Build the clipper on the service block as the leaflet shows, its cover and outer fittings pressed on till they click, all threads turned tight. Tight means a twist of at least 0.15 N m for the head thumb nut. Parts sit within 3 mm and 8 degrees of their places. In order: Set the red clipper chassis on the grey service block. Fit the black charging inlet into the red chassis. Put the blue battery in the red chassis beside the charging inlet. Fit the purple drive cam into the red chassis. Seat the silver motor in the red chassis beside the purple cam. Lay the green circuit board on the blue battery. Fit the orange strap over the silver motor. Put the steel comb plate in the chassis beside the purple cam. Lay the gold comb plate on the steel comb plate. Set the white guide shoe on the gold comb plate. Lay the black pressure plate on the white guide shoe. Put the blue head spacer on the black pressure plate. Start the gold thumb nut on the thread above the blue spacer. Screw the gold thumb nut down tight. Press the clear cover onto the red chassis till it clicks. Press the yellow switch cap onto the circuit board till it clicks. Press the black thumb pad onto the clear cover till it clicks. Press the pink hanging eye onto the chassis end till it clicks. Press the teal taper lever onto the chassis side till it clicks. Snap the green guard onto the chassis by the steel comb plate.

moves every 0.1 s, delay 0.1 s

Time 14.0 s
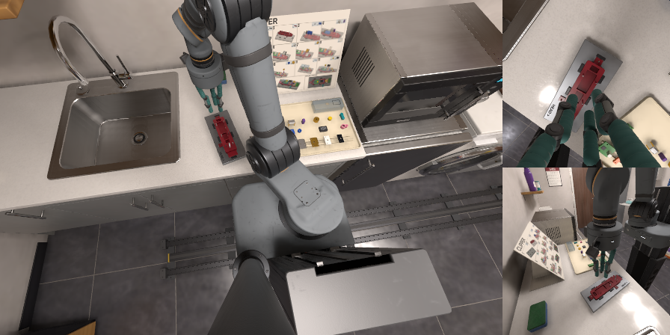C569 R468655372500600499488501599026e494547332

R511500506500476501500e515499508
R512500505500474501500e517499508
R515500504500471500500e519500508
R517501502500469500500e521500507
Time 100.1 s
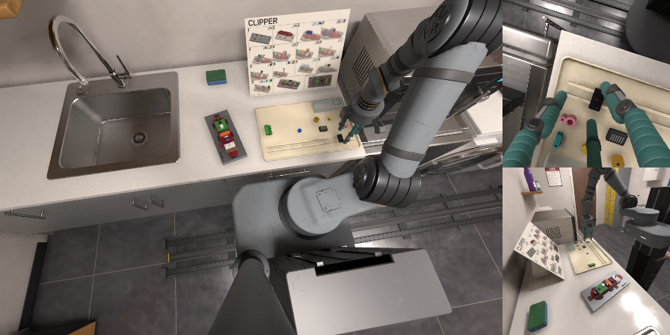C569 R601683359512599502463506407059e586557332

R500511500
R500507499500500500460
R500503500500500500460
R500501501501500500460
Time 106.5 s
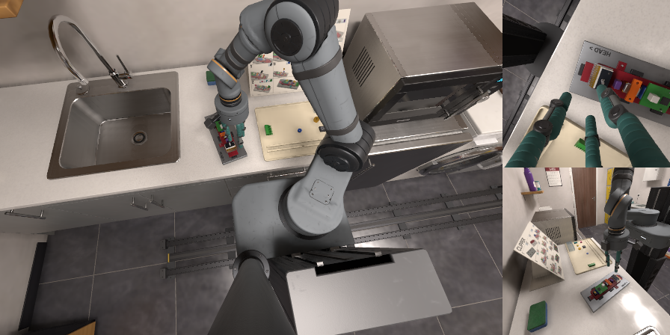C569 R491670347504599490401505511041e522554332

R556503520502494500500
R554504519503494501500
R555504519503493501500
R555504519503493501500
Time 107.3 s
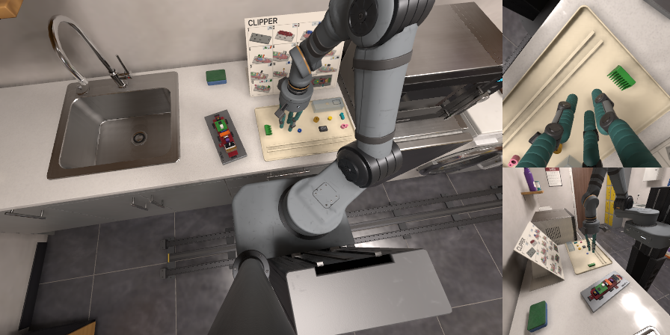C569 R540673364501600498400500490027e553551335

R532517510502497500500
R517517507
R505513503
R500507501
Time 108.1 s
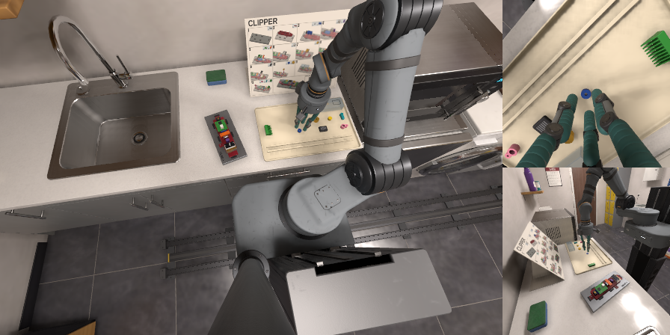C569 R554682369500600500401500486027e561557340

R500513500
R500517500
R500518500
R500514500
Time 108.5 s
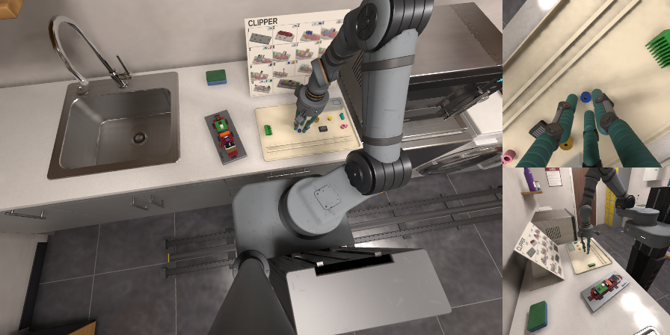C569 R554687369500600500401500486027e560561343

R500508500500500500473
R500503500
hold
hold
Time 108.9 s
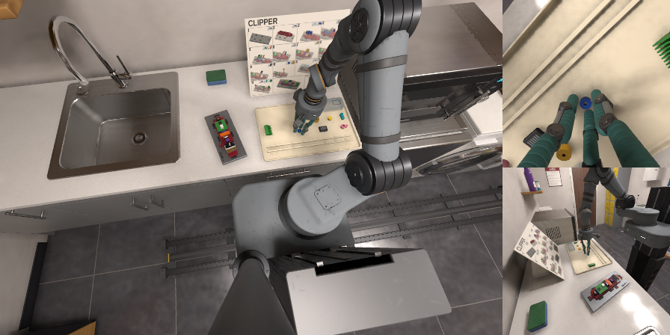C569 R554691369500600500401500486021e560563345

hold
hold
hold
hold
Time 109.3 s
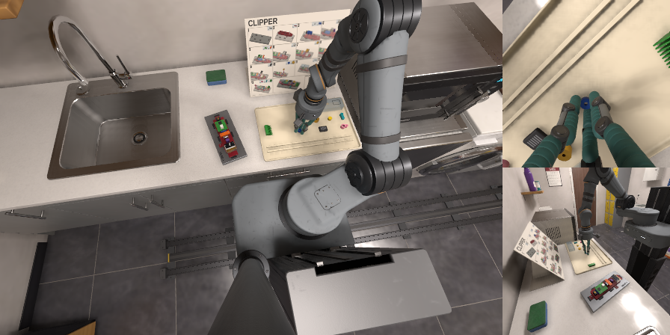C569 R554691369500600500401500486016e560563345

R500499500
R500492500
R499482500
R495466498500505500500
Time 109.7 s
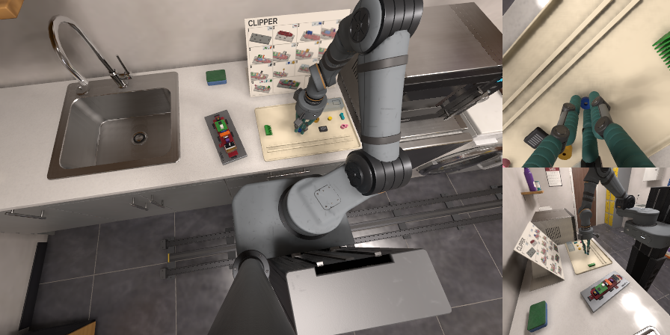C569 R554689369500600500401500486016e560562344

R487455495500512500500
R470460490500519500500
R453473486499524500500
R444485484499527500500
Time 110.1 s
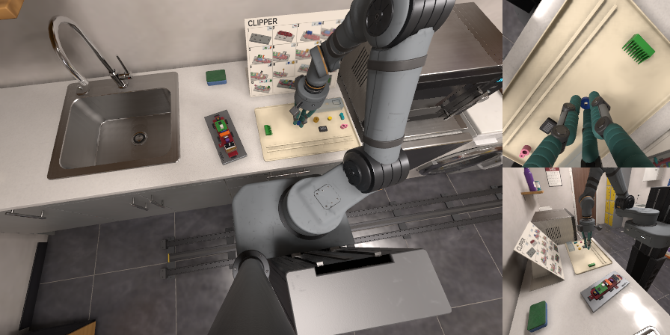C569 R547673367500600501400500502016e558551334

R441493483499530500500
R441496481499531501500
R441497482500531501500e470503494
R441498482500531501500
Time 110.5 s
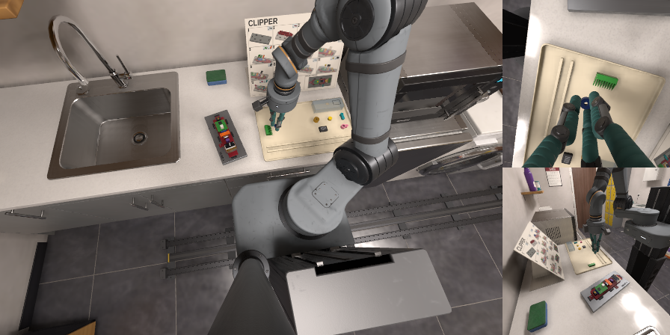C569 R523668360501600500411501545016e544549330

R441498481500531501500
R440499482500529501500
R443502483500526501500
R451507486500522501500
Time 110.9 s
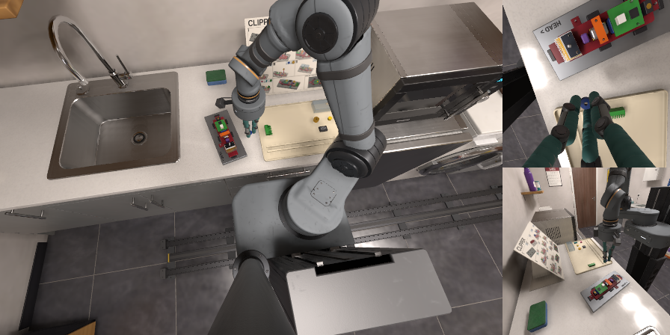C569 R496667352501600500440500580016e529551328

R462512489500516501500
R479514493500509501500
R493513497
R499507500
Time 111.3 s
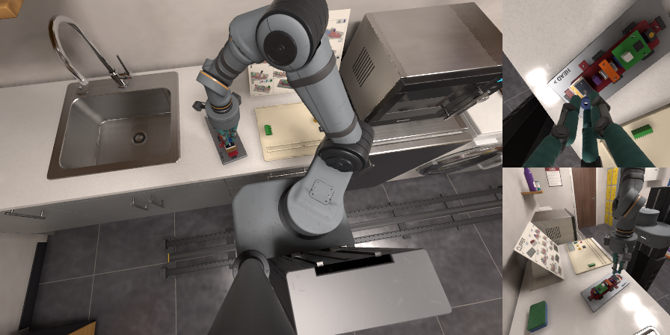C569 R480672347501600500461500592016e516556328

hold
hold
R501504501
R501507501
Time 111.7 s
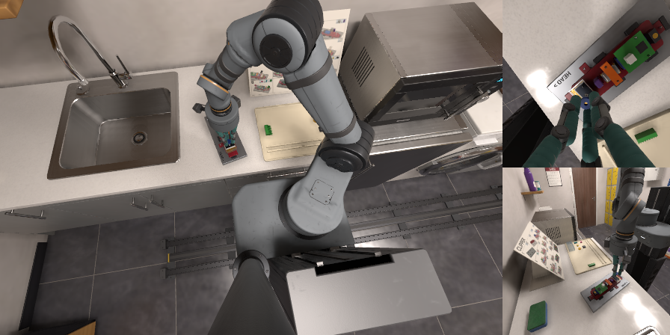C569 R479674347500600500462500592016e515557329

R501507501
R500504500
R500503500
R500503500
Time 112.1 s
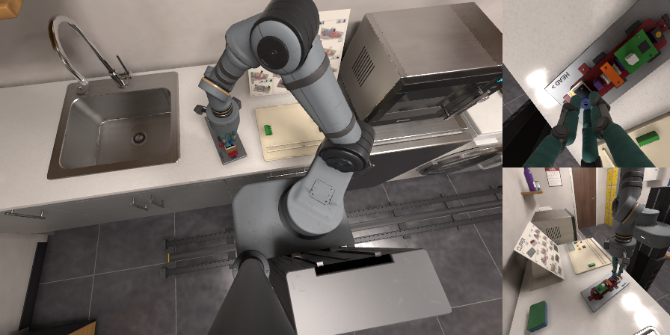C569 R479676347500600500462500592016e514558330

R500502500
hold
hold
R500504500
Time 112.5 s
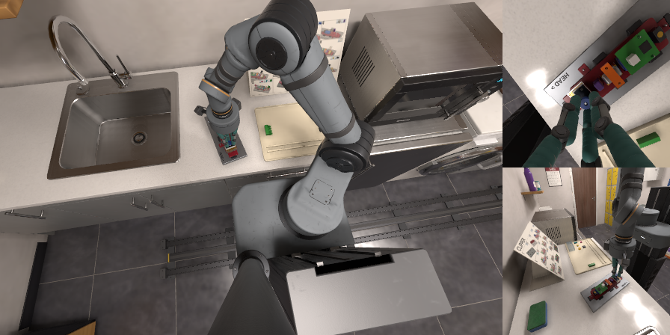C569 R479677347500600500462500592016e514559330

R500508500
R499507500
R500504500
R500503500
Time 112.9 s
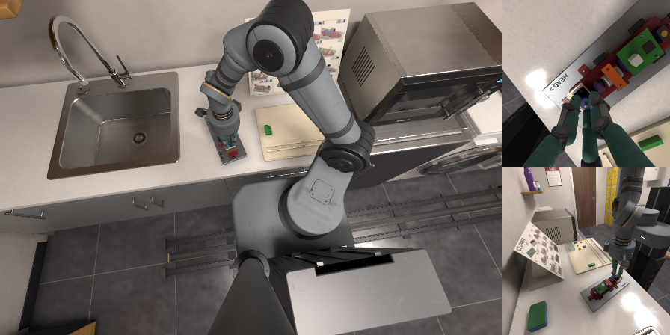C569 R479680347500600500462500592016e512560330

R500503500500500500510
R500502500500500500507
hold
hold
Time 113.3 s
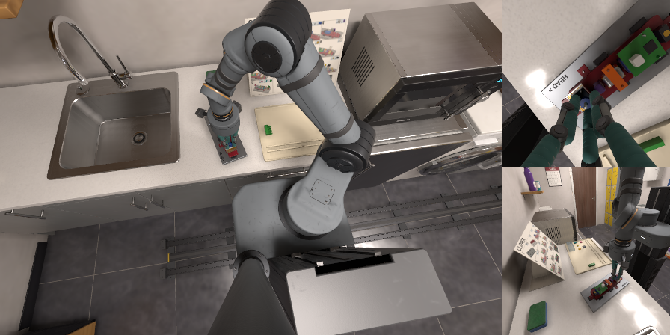C569 R479681347500600500462500592021e512561331

R500500500
R500492500
R502483501500498500513
R516475506500490500500
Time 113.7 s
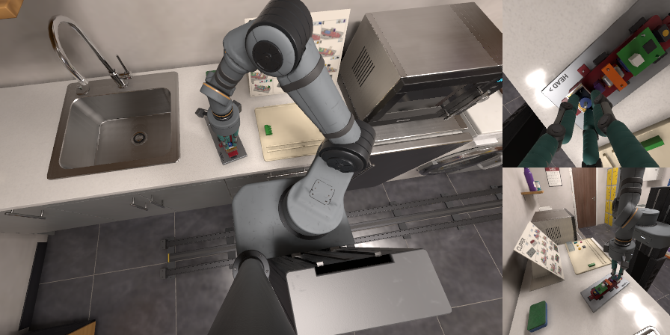C569 R479679347500600500462500592023e513560330

R533474512500480500500
R548483518499472500500
R556495521499467500500
R558501522500464500500
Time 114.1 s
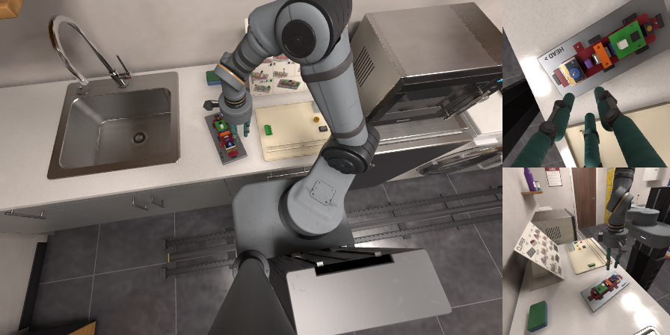C569 R492669352500600500438500578036e526552330

R558503523500461499500
R559503523500459499500
R558503522500458499500
R558504522501458499500
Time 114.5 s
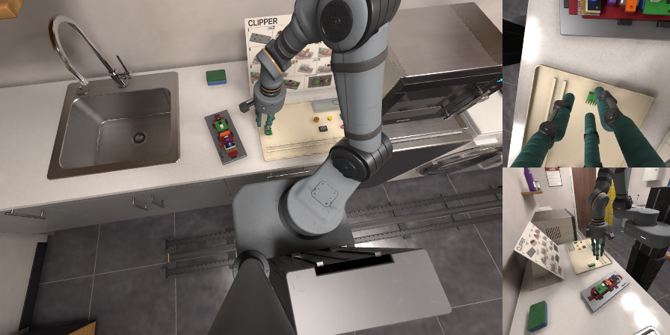C569 R518670362499600499405500531036e541550333

R558504522501458499500
R559503522500459499500e534506507
R559503523500460500500e536510507
R559505523501462500500e534511510
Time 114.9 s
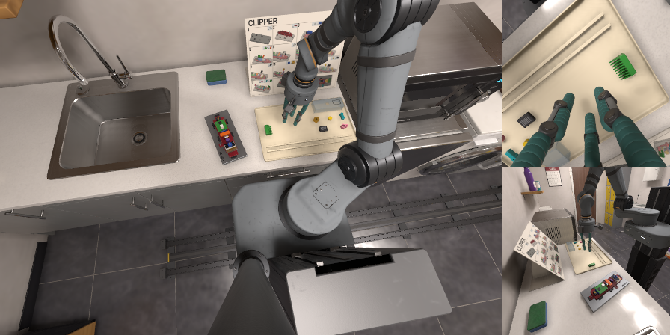C569 R544672371500600500405500469036e556552336

R556508522501466499500
R547513519501471499500
R536517515501478499500
R521517509501488499500
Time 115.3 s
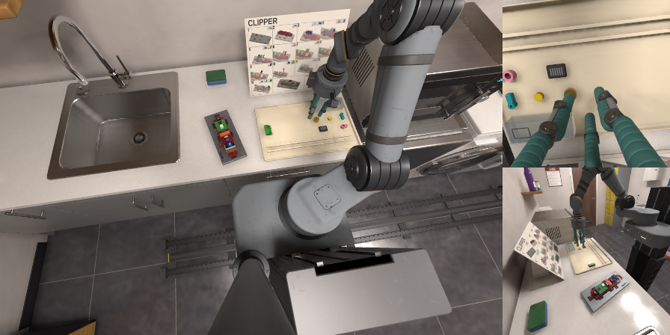C569 R568675380499600499432499426036e571557341

R507514503
R500508501
R499502500
hold
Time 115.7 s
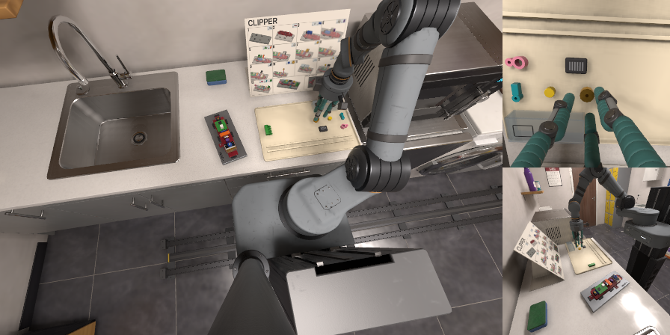C569 R574681382499600500440500420036e574562345

hold
R499506500
R499512499
R499516499
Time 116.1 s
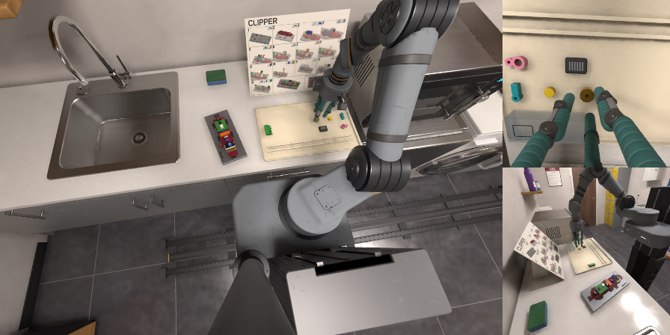C569 R574682382500600500440500420036e574562346

R500516500
R500512500
R500507500500500500464
R500503500
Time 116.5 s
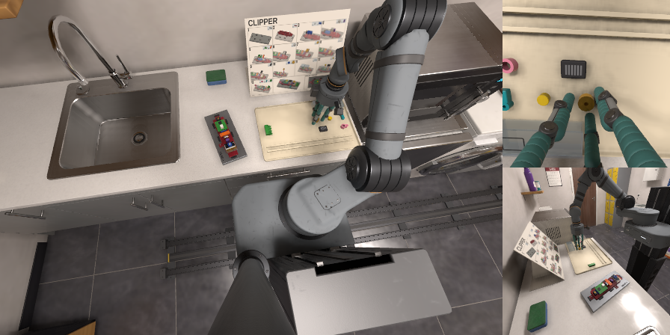C569 R574689382500600500440500420036e574566349

hold
hold
hold
hold
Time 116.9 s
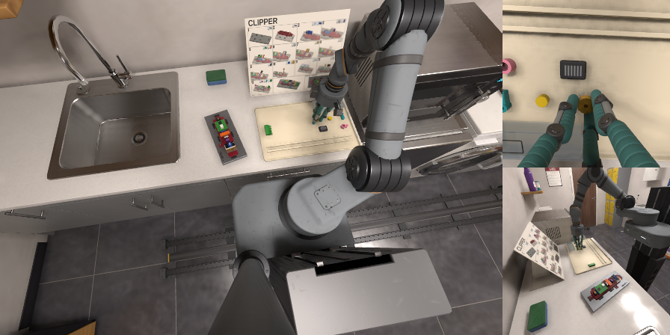C569 R574690382500600500440500420023e574567349

hold
hold
R500499500
R500491500
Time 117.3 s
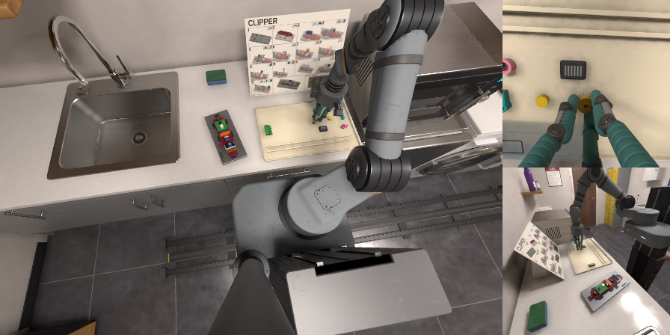C569 R574690382500600500440500420022e574567349

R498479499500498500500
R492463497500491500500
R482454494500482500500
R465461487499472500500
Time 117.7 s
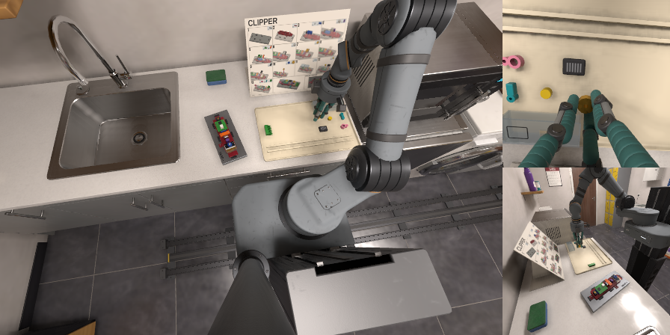C569 R572680381500600501445500416022e572560344

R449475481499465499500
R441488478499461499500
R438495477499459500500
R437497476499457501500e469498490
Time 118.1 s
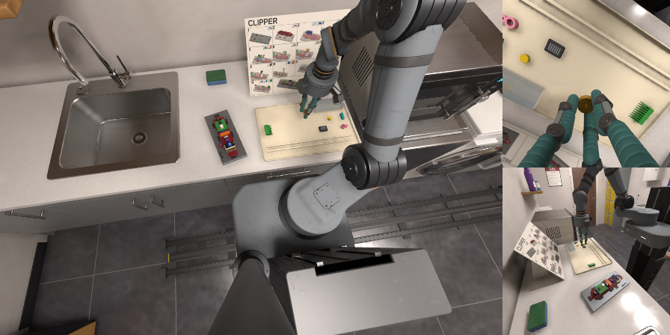C569 R553668374501600501492501400024e561551335

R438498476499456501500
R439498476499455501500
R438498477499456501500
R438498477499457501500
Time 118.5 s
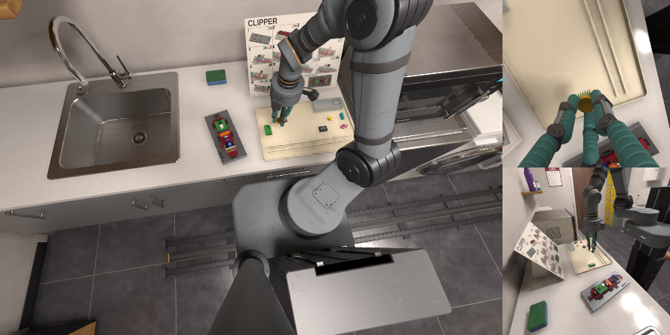C569 R525667364501600501556500417023e547549331

R438498477499458501500
R438499476500460500500
R440501477500463500500
R447507480500469501500
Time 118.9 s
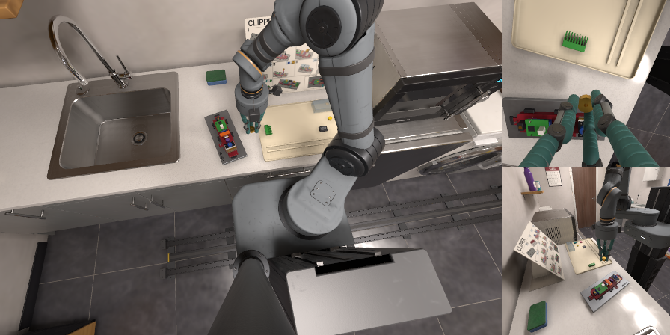C569 R498666354501600500594499467022e530550329

R458512485499477501500
R475514491500487501500
R491513497
R499508499
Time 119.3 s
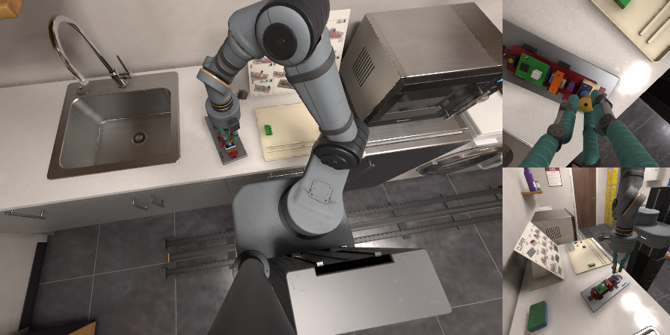C569 R480671347501600500600499503022e516554329

hold
hold
hold
R499504500
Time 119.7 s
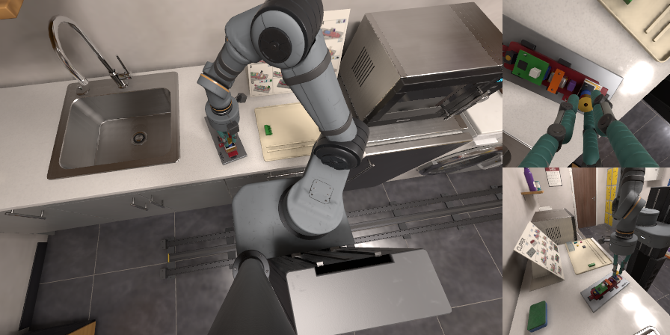C569 R479673347500600500600500503022e514555329

R499507499
R500506499
R500504499
R500503500
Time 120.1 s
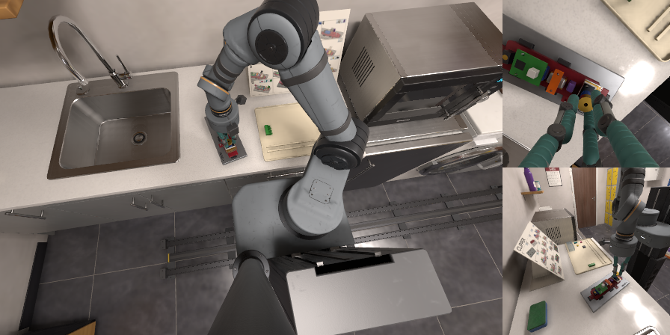C569 R479675346500600500600500503022e513556330

R500503500
hold
hold
hold
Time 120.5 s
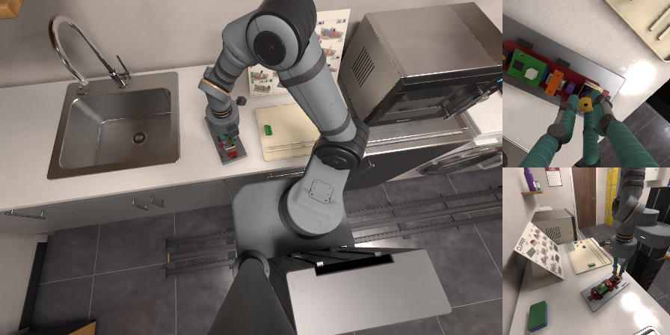C569 R479676346500600500600500503022e513557330

R500502500499489500500
R500503500499477500500e500503502
R500504500500474500500
R500505499501478500500
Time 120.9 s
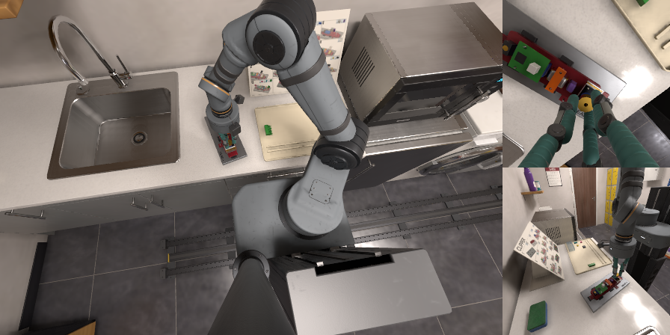C569 R479676347500600499598500519023e513557330

R500506499500506499500
R501505499500537499500
R501505499499554499500
R501505499499557500500
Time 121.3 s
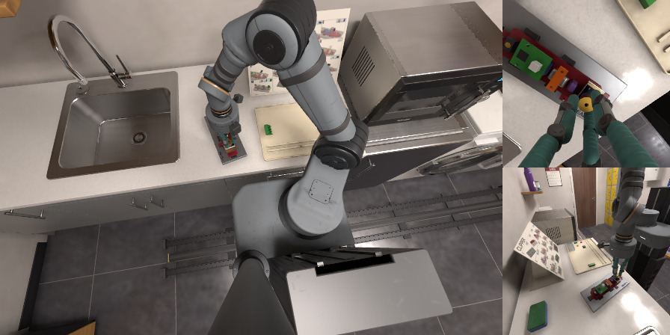C569 R479676347500600501600500508022e512556330

R501505499500557500500
R501505499499558500500e501507499
R500505499499559500500e502507499
R500505499499558500500e502507499
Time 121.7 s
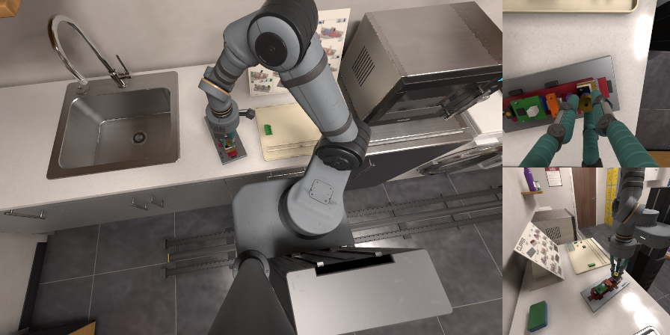C569 R479676347500600500570500429022e514557330

R500505499499558500500
R500505499500558500500
R500505500499558500500
R500505500499558500500
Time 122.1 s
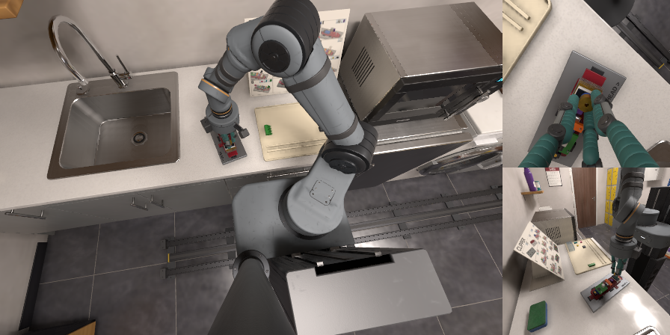C569 R479676347500600501491501400022e514559329

R500505500500558500500
R500505500500558500500
R500505500500558500500
R501505500500558500500e504507497
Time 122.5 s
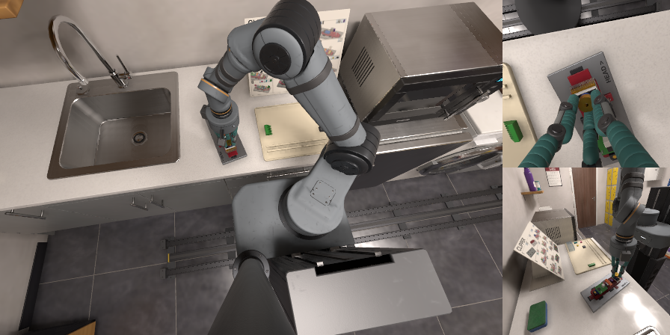C569 R479676347500600500418500443022e515560329

R501505500500558500500
R501505500500557500500
R501505500500558500500
R501505500500558500500
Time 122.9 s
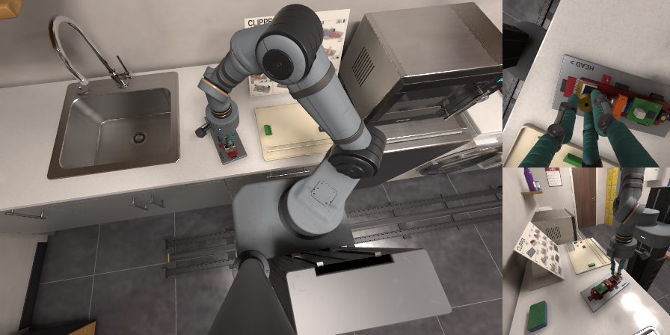C569 R479676347500600500403500526022e516562328

R501505500500558500500
R501505500500558500500
R501505500500558500500e504508496
R501505500500554500500
